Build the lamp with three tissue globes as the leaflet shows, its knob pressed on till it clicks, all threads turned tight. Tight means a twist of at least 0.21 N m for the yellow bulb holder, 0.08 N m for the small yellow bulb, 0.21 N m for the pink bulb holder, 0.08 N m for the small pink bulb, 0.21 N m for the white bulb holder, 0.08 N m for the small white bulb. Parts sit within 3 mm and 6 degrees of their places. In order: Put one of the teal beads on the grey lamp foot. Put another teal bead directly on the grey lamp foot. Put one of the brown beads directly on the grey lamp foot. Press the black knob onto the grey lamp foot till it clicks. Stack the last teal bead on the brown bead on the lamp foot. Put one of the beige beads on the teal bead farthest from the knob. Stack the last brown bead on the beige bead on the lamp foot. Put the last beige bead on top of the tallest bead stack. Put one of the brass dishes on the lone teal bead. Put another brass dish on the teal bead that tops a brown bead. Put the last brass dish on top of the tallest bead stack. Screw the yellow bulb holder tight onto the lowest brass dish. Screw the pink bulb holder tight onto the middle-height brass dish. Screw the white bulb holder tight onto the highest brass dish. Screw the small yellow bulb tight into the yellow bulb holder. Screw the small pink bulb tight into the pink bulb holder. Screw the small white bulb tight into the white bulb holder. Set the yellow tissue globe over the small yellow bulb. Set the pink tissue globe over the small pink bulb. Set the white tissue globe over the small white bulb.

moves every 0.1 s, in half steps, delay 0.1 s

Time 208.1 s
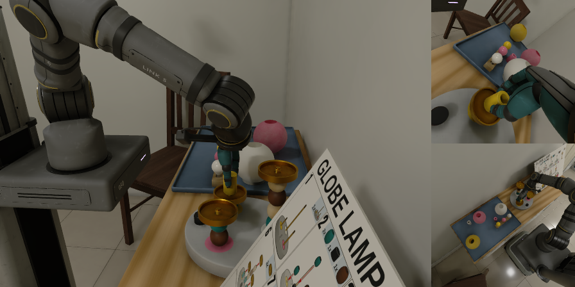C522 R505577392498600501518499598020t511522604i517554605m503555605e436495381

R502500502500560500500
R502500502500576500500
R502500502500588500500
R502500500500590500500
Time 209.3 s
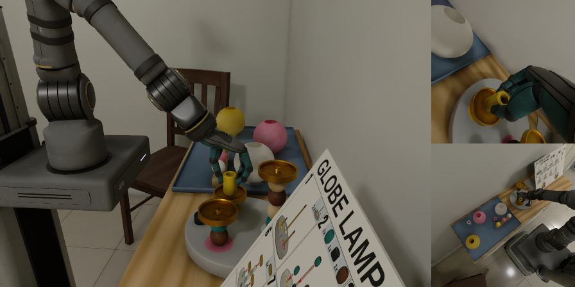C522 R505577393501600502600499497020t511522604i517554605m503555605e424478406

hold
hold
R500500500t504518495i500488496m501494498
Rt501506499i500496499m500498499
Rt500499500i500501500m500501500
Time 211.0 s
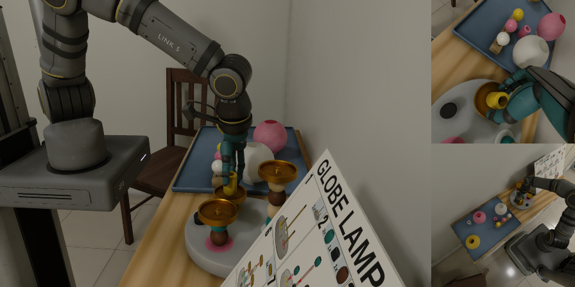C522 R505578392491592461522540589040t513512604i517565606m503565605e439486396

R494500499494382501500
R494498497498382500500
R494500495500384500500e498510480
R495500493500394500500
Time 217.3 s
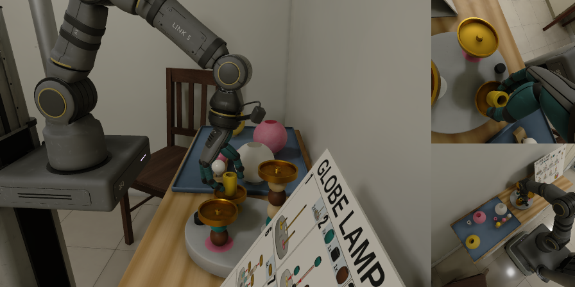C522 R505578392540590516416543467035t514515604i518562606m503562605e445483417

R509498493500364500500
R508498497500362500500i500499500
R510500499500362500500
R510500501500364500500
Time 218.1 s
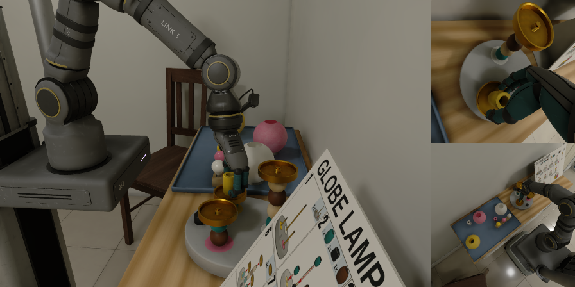C522 R506578392476590537549544424040t513513604i518565605m503566605e440481413

R503500506500362500500
R503500506500364500500
R501500508500364500500
R499500508500362500500
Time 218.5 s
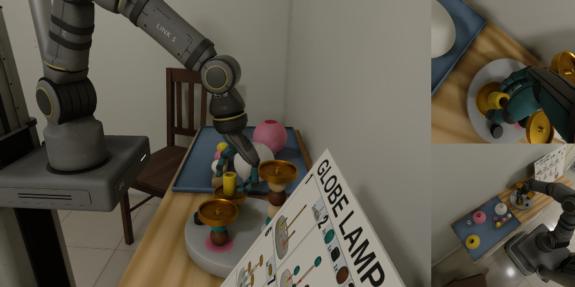C522 R506578392458590511587544477040t513513604i518565605m503566605e439482408

R497500508500362500500
R493500505502362500500
R493500505502364500500
R492500503500364500500
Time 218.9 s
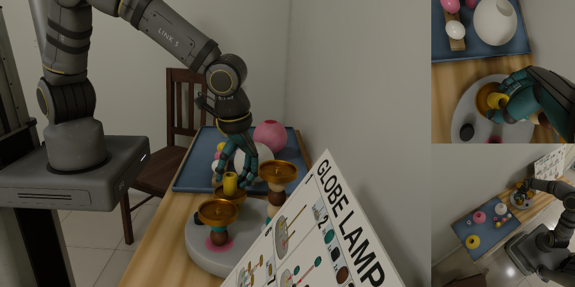C522 R505579393467590472569544558040t513513604i518565605m503566605e440485401

R492500503500362500500
R492500499500362500500e504516466
R492500497500362502500e501516468
R492498495500364500500
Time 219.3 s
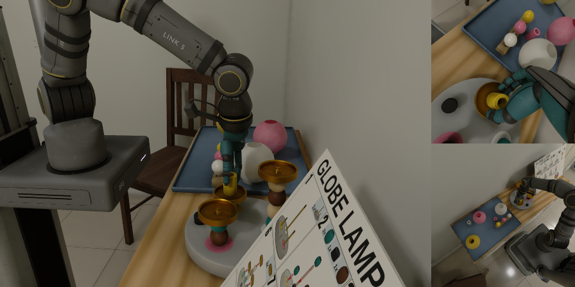C522 R505579393495590457511544589040t513513604i518565605m503566605e440486397

R492500495500366500500
R495500493500376500500
R497500494500392500500
R498500496500430500500
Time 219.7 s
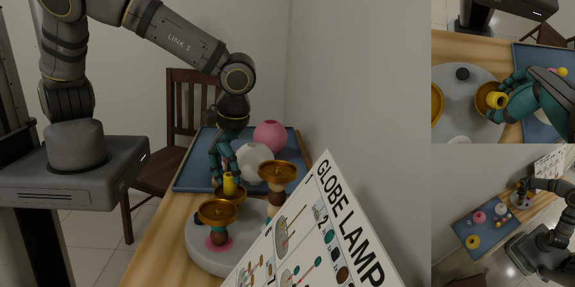C522 R505579392529590467442544569040t513513604i518565605m503566605e440489393

R498498498500466500500
hold
R500500500
hold
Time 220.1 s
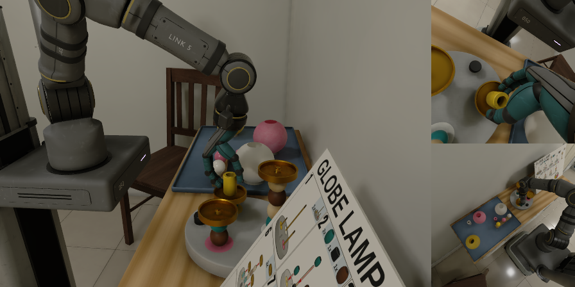C522 R505578392537590477423544547040t513513604i518565605m503566605e440489392

Rt499503500i500497500m500497500
Rt499505500i500495500m500495500
R502498500t500505500
Rt500504500i500496500m500495500
Rt500504500i500496500m500495500
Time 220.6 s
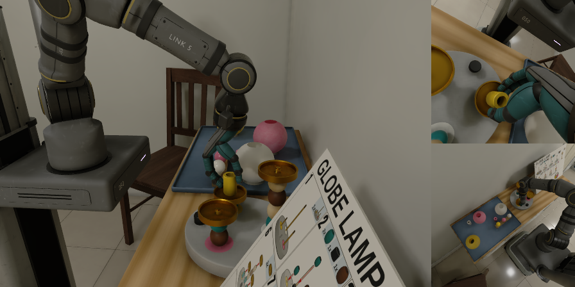C522 R505579392537590477424544547033t513516604i518561605m503562605e440489392

Rt500499500i500496500m500495500
Ri500501500m500495500
Rm500497500
Rt501511498i500494499m500498499
Rt501518496i499489498m500495498
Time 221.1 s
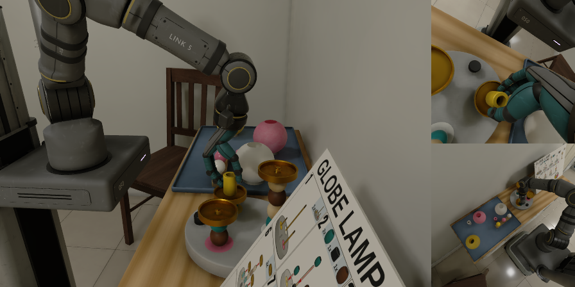C522 R505578392537590477424544547030t513516604i518560605m503557606e440489392

R500500498500504500500t501512498i499492498m500496498
R502500500500526500500t501512497i499492498m501495498
R502500502500554500500t501515497i500490498m501494498
R506500503498588500500t502517495i500489497m501493497
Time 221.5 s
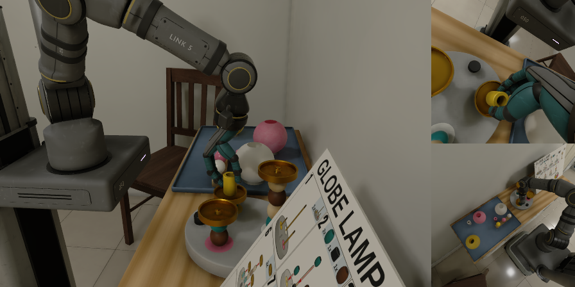C522 R505578392536590476426543551026t512519604i517558605m503557605e440489392

R508500503498616500500t502520494i499488496m500492497
R508500503498632500500t503522493i499487496m500491497
R510500501500636498500t503523493i499486496
R510500499500636498500
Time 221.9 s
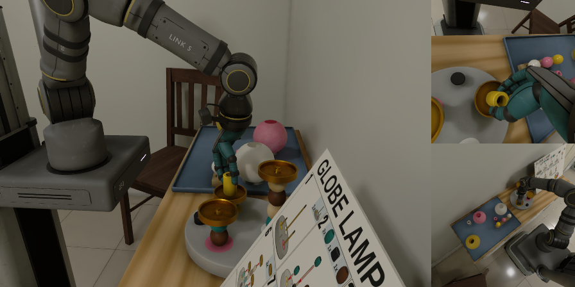C522 R505579392509590458480543588025t512520604i518557605m503557605e441488395

R508500497498636500500
R509500495498638500500
R507500495498638500500
R505500492498636500500
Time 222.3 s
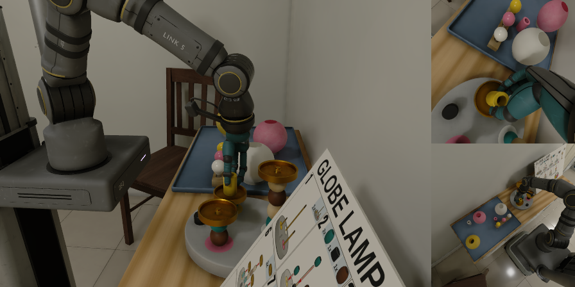C522 R506579392478590463544543579025t512520604i518557605m503557605e440486399

R505500492498636500500
R503500490500636500500
R501500490500638502500
R499500492500638502500
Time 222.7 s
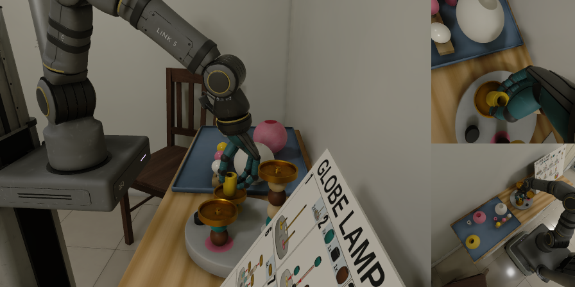C522 R506579392458590492588543519025t512520604i518557605m503557605e439483405

R497500492500638502500
R495500493500636502500
R495500493500636502500
R492500495500636502500
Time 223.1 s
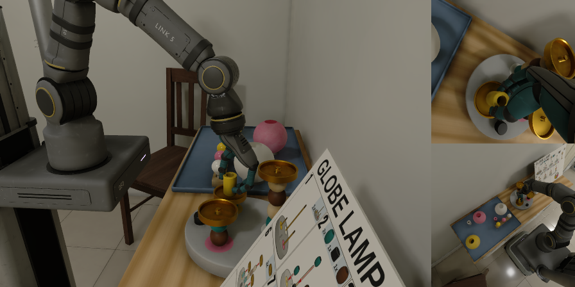C522 R506579391466590527572543446025t512520604i518557605m503557605e439481411

R492500497500638502500e509500513
R492500499502638502500e511502509
R492500501502638502500e513506507
R492500503502638502500
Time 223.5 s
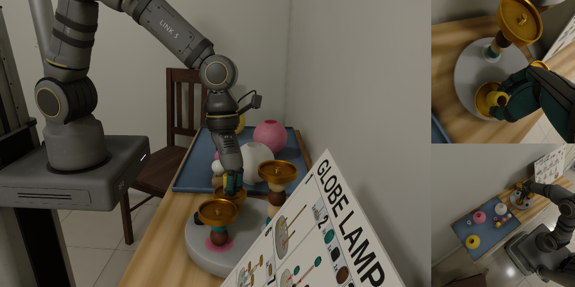C522 R505579391502590543498543410025t512520604i518557605m502557605e441481415

R493502505502636502500
R493500505502636500500t505523493
R495500508502636500500
R497500508502626500500
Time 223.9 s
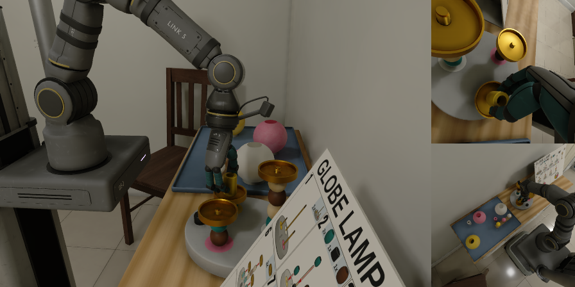C522 R505579391530590530437543435025t512520604i518558605m503557605e443482416

R499500506502608500500
R500500504502570498500
R500500502502534498500
hold
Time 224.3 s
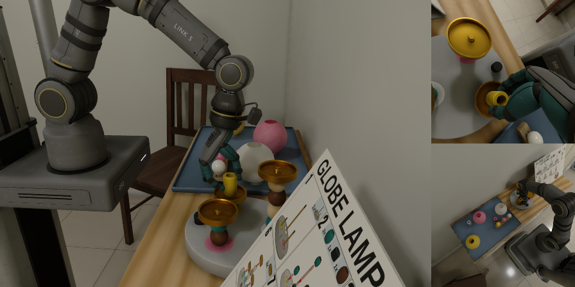C522 R505579392542590505410543488025t513520604i518558605m503557605e446483417

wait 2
R500500498t501512497i500492498m501496498
Rt499500500i500499500m500500501
Rt500499500i500501500m500501500
R500500498500496498500t500499500i500502500m500502500
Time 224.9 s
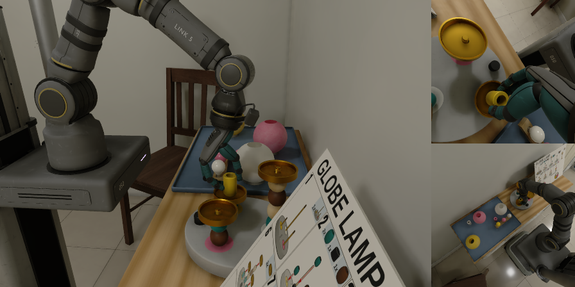C522 R505579392543590503410543492027t513518604i518559605m503557606e446483417

R502500498500474498500t500499500i500502500m500503500
R502500496500446500500t501498500i500503500m500504500
R505500494500412500500t500494500i500506500m500507500
R505500492500386500500t500496500i500507500
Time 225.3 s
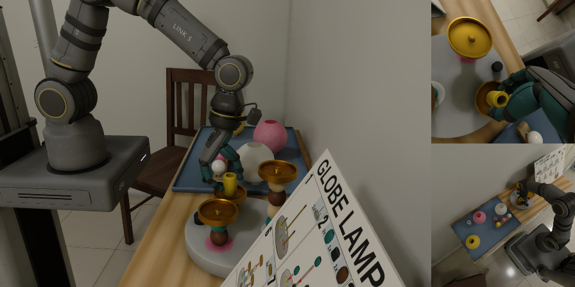C522 R505579392542590510412544480031t513517604i518561605m503560605e445483417

R507500493500370500500i500503500
R509498493500364500500
R510500497500362500500m501501500
R510500499500362500500
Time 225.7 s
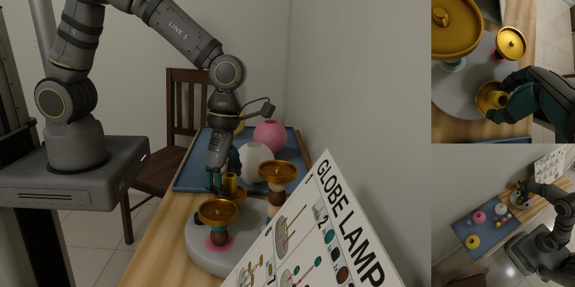C522 R505579392524590536449543425040t513513604i518566605m503565605e443482416

R508500501500362500500
R508498501500364500500
R508498503500364500500
R508500505500364500500
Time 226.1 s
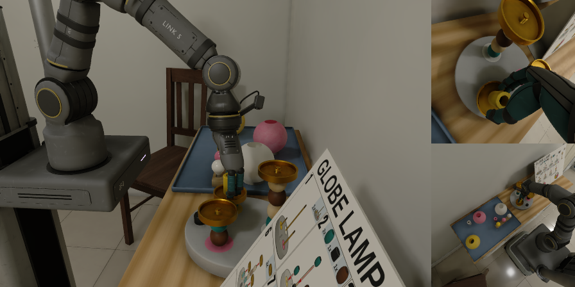C522 R506579392489590542523544413041t513513604i518566605m504566605e440481414

R505500507500362500500
R505500507500362500500e496504465
R503500508500362500500
R501500508502362500500
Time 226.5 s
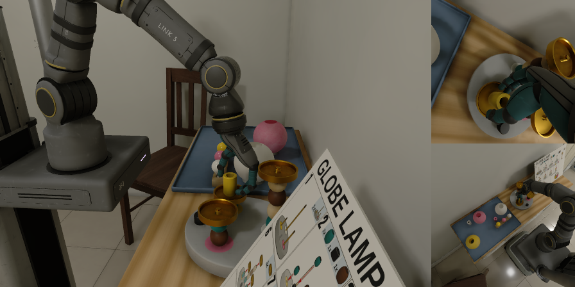C522 R506579392461590519580544460041t513513604i518566605m504566605e440482410

R497500508502362500500
R497498508502362500500
R495500506500364500500
R493500505500364500500
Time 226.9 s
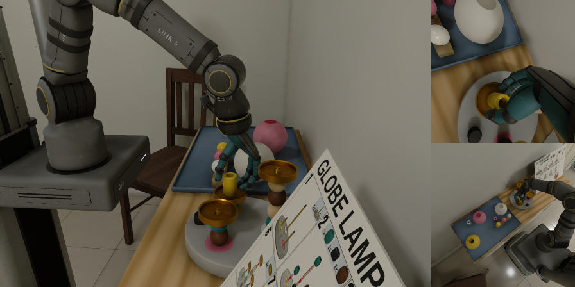C522 R506579393459590483583544534041t513513604i518566605m504566605e440483403

R492500503500362500500
R492500501502362500500
R492500499502362500500e502518466
R492500497500364500500e501516470
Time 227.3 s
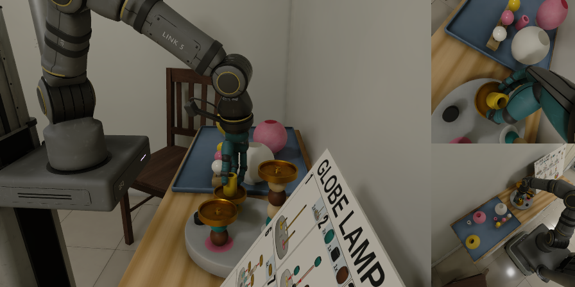C522 R505579393486590459529544585041t513513604i518566605m504566605e440486398

R492500495500364500500e501514474
R492500495500366500500e500512480
R495500493500374500500
R496500496500392500500
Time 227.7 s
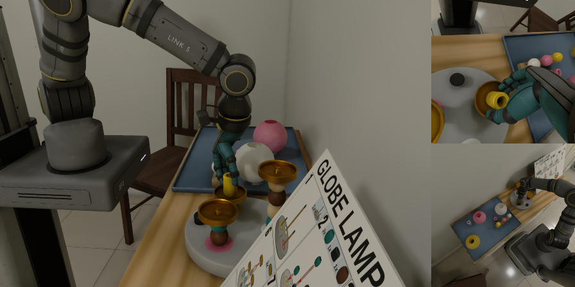C522 R505579392522590462456543578041t513513604i518566605m504566605e440488393

R498498496500430500500
R498500498500466500500
hold
R500500500
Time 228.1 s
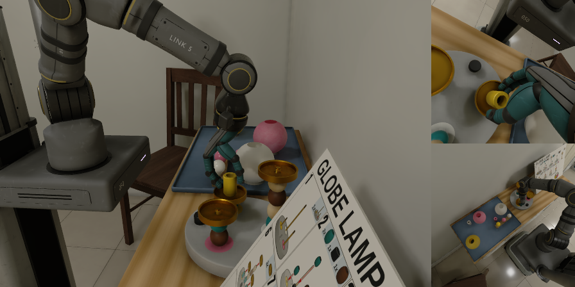C522 R505579392537590478423543547041t513513604i518566605m504566605e440489391

hold
Rt500503500i500497500m500497500
Rt500505500i500495500m500495500
R500498500i500495500m500495500
Rt500504500i500495500m500495500
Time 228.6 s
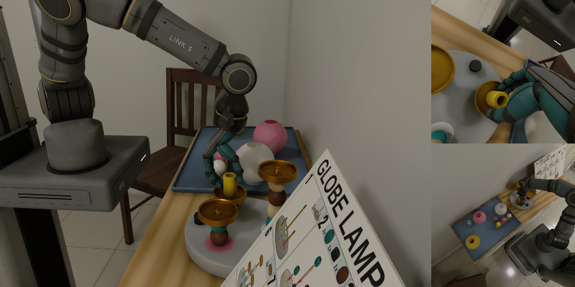C522 R505579392537590478423544547036t513515604i518564605m504563605e440489391

Rt500504500i500495500m500495500
Rt500499500i500495500m500495500
Ri499500500m500495500
Rt500504499i500497499m500499499
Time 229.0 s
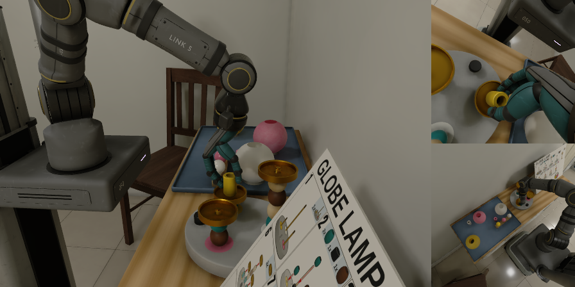C522 R505579392537590478423543547030t513516605i518559606m504557606e440489392

Rt501515497i499491498m500497498
Rt502523494i500486496m500494497
R500500500500504500500t501518496i499489497m500494498
R502500500500526500500i499488497m500493498
R502500502498554500500t502520494i499487496m500492497
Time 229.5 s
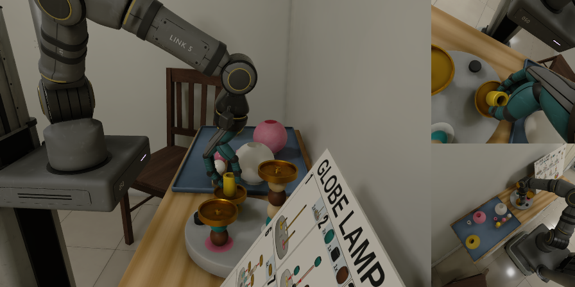C522 R505579392537590477424543548026t513519604i518558605m503558605e440489391

R506500505498590500500t502522493i500485496
R508500505498616500500t503523493m501491497
R508500503500630498500
R510500501498636498500
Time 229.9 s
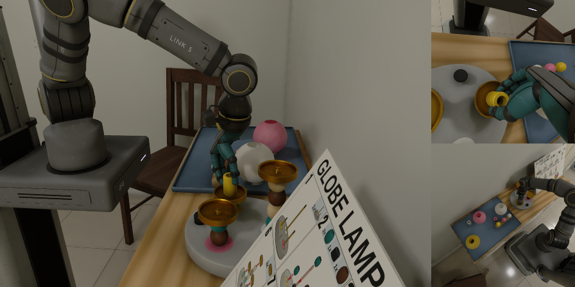C522 R505579392518590461461543581025t512519604i519557605m503557605e441489393

R508500499498638498500
R508500497498638500500
R509500495498636500500
R507500495498636500500
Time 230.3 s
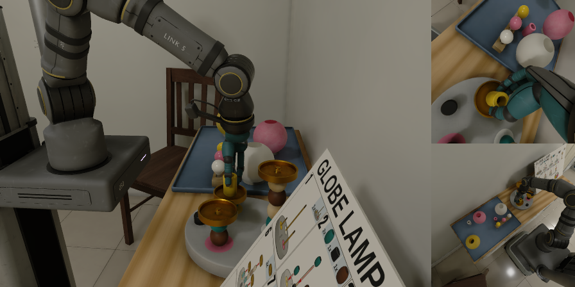C522 R506579392483590461536543583025t512519604i519557605m504557605e440486397

R505500492498636500500
R503500492498638500500
R501500490500638502500
R499500490500638502500
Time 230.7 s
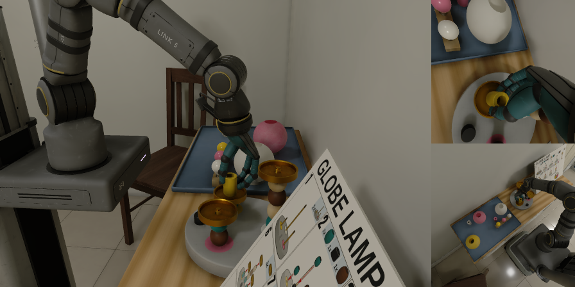C522 R506579392458590492588543519025t512519604i519557605m504558605e439483405

R497500492500636502500
R495500491498636502500t504523493i498485495
R495500493500636502500
R492500495500638502500
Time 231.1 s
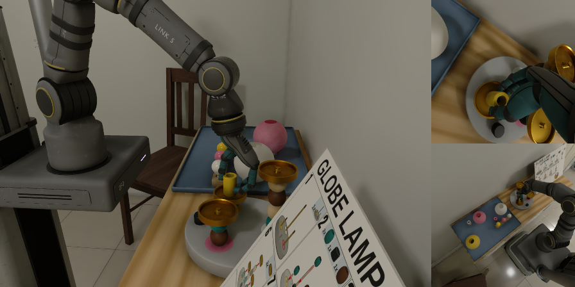C522 R506579391464590522578543454025t512520604i519557605m504558605e439482409

R492500495500638502500
R490500497500638504500
R490500499502636504500e511502509
R492500501502636502500
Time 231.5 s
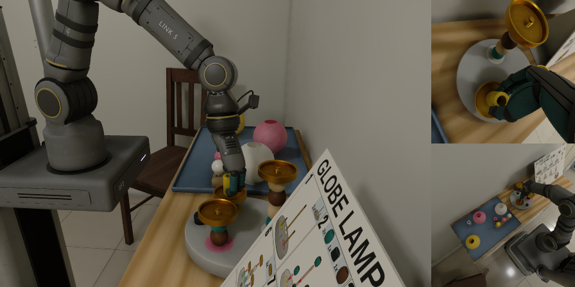C522 R505579391497590543507543410025t512520604i518557605m503558605e440481415

R492500503502638502500
R491500505502638500500
R493500507502638500500
R495500508502634500500
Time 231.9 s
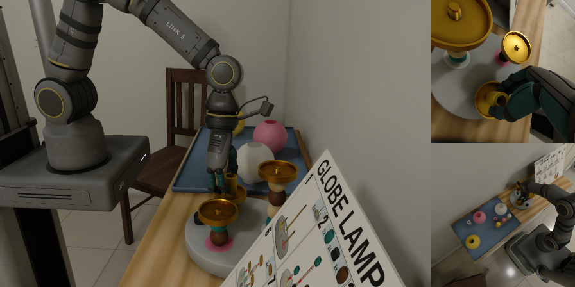C522 R505579391528590533444543429025t513519604i518557605m503558605e442482416

R497500508502624500500t505523492
R499500508502608500500
R500500504502572500500
hold
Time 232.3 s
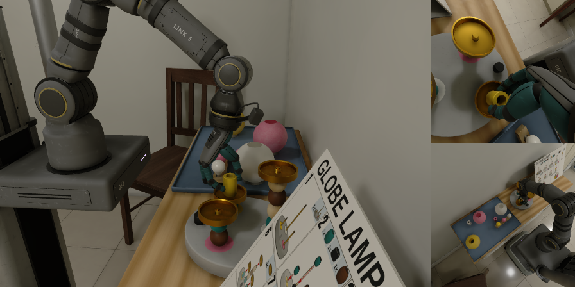C522 R505579392542590506411543485025t515520604i518558605m503558605e445483417

hold
R500500498t502523493
hold
Rt501517496i499488497m500493498
Rt500506499i500496499m500498499
Rt501500500i500501500m500501500
Rt501499500i500501500m500502500
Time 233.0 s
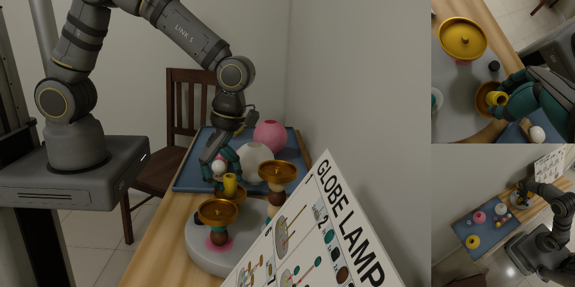C522 R505579392542590503410543493027t514518604i518559605m503557605e446484417

R500500498500496498500t501499500i500502500m500503500
R500500498500476498500t500498500i500502500m500503500
R502500496500450498500t500495500i500506500m500506500
R505500494500416500500t499495500m500506500
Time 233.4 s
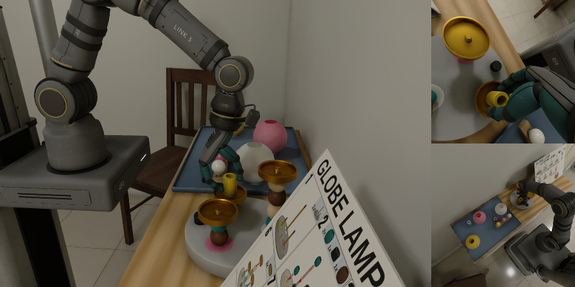C522 R505579392543590507411543485032t514516604i518561605m503561605e446483417

R505500492500390500500t499497500
R507500493500376500500
R507498495500370500500t499500500i499500500
R509498495500370500500
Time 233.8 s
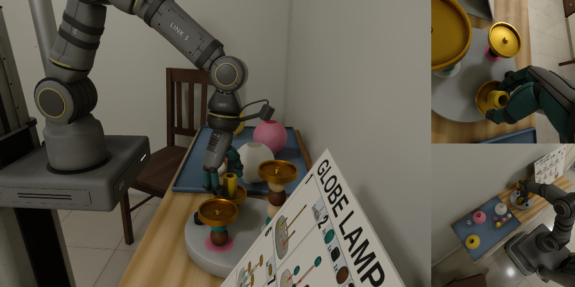C522 R505579392530590532439544434041t514513604i518566605m503566605e444482417

R510498497500370500500
R510500499500370500500
R508500501500370500500
R508500503500370500500
